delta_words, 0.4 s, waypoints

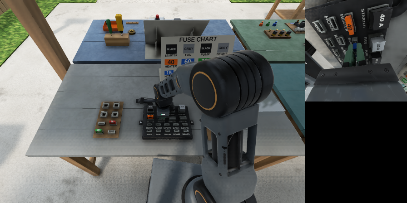R 46 628 376, 0 100 1, 1 -1 100, 8. Base. Head 8 54. Camera 703, 0 81 59, 100 0 0

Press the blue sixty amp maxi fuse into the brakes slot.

R down 20 close 8 B500500500 E500500
